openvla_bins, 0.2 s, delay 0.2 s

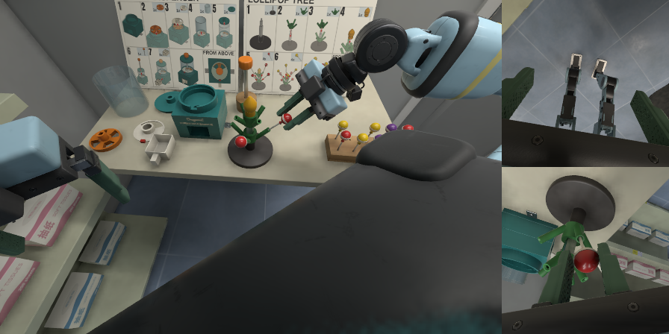R 84 -115 465, -62 43 66, 38 90 -23, 29. L -225 62 242, 0 57 82, 84 -44 31, 110. Base. Camera 455, 0 -57 -82

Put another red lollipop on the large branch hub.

130 127 127 128 128 128 85 128 128 128 128 128 128 255 128 128 128
